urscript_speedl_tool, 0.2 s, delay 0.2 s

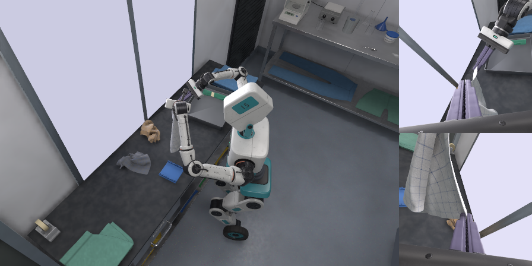R -69 1305 1292, -76 58 -31, -57 -34 75, 2. L -79 1149 1134, -17 63 76, 97 26 0, 3. Base. Camera 1639, 4 78 62, 100 -6 0

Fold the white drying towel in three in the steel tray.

speedl(in_tool([-0.007, -0.013, -0.103, 0.29, -0.14, -0.43]), a=5) # right
rq_move(255) # right
speedl(in_tool([-0.008, 0.102, -0.011, -0.11, -0.06, 0.31]), a=5) # left
rq_move(255) # left
set_base([0.000, 0.000, 0.00])
